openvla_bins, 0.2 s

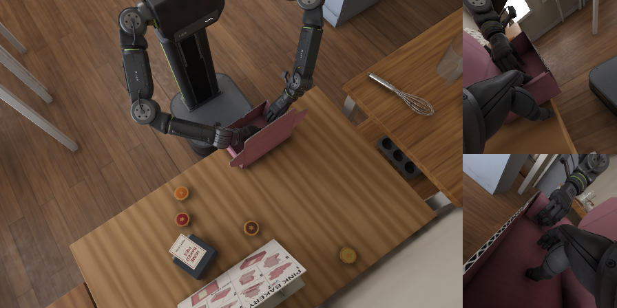R 80 -70 1448, 22 30 93, 85 -53 -3, 52, tips 12 8 104, 18 72 105, 3 72 105, -11 73 102, -23 75 92. L 185 -180 1472, 4 23 97, 77 -62 11, 55, tips 16 -16 106, 18 -81 106, 3 -86 105, -11 -85 102, -23 -86 87. Base. Camera 2122, -9 -37 -93

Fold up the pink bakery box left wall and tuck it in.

128 128 128 128 128 128 178 128 128 128 128 128 128 128 128 128 128 128 128 128 128 128 128 128 128 128 128 128 45 130 114 121 128 134 129 128 140 129 126 136 129 128 135 131 128 128 128
